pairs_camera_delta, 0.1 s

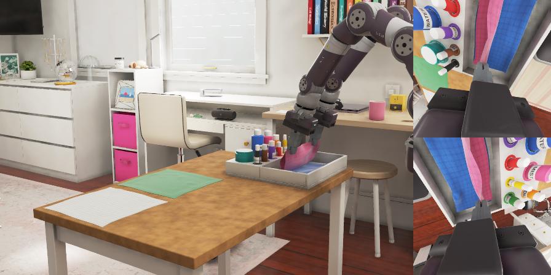R 377 13 1804, -21 91 35, -77 -38 52, 2. L 280 39 1674, -22 91 36, 77 39 -51, 2. Base. Camera 465, -2 -98 -19

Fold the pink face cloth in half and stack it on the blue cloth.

R: position x=+7 y=+8 z=-4 rotation rx=+0.3 ry=+0.0 rz=+0.1 grip=-2 | L: position x=+7 y=+7 z=-4 rotation rx=+0.1 ry=-0.1 rz=+0.6 grip=-2 | base forward=+0 left=+0 turn_left=+0.0
